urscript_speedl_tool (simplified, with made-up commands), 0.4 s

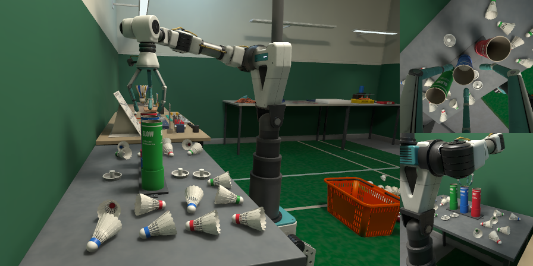R -193 104 975, 0 100 1, 82 0 57, 77, tips 0 -45 200, 39 22 200, -39 22 200. Base. Camera 374, 0 20 98, 100 -2 0

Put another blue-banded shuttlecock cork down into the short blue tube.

speedl(in_tool([0.225, 0.018, -0.007, -0.06, 0.20, -0.19]), a=5)
rq_move(142)
set_thumb([0.000, 0.000, 0.000])
set_index([0.000, 0.000, 0.000])
set_middle([0.000, 0.000, 0.000])
set_base([0.000, 0.000, 0.000])
